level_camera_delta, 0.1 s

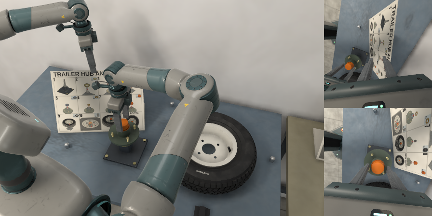R -157 892 777, 0 100 0, 25 0 97, 67. L -292 759 973, 5 100 -4, -23 5 97, 37. Base. Camera 1086, 0 72 69, 100 -1 0

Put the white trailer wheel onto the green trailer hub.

R514472495500495501505 L480498543480500466500 B500500500
